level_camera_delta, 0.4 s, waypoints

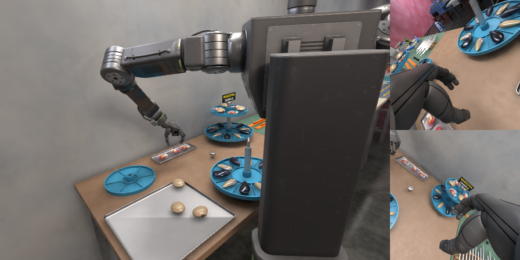R 411 153 949, 0 100 0, -58 -1 81, 49, tips 13 9 104, 20 70 105, 5 70 105, -8 34 55, -18 33 50. L -114 412 936, 1 100 -1, -96 1 -27, 48, tips 13 -9 105, 20 -70 105, 5 -70 105, -8 -34 55, -18 -33 50. Base. Camera 566, -2 35 94, 100 5 0

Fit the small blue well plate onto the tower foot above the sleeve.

R500500500500500500499t500500500i500500500m500500500r500500500l500500500 L399544493500455501501t500500500i500500500m500500500r500500499l500500500 B500500500
